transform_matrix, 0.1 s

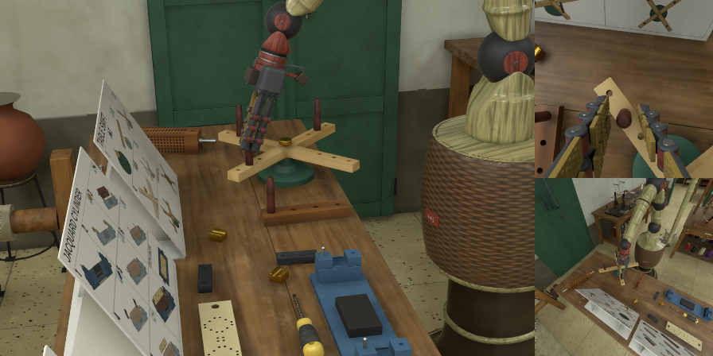R 612 -129 922, 33 0 -94, 0 -100 0, 34. Base. Camera 1078 1466 1536, -28 -88 -39, -95 32 -3
matrix: 0.943 0.003 0.332 0.612 0.001 -1.000 0.004 -0.129 0.332 -0.003 -0.943 0.922; gripper: 0.034
base: 0.000 0.000 0.000

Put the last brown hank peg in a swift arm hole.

matrix: 0.943 0.002 0.332 0.599 0.001 -1.000 0.004 -0.127 0.332 -0.003 -0.943 0.958; gripper: 0.038
